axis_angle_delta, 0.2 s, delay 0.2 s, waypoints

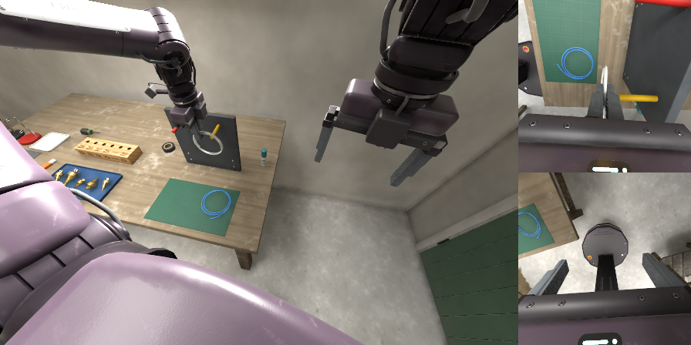R 375 -23 1257, 0 0 -100, 0 -100 0, 110. L 465 411 1102, 7 2 -100, 97 21 7, 4. Base. Camera 124 35 1483, 57 27 -77, 43 -90 0

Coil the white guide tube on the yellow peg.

right position: 0.0 0.0 0.0; rotation: 0.88 -0.46 -0.05 0.1
left position: 4.2 0.9 -0.6; rotation: 0.08 -1.00 0.04 0.8; gripper: 0.0
base: 0.0 0.0 0.0
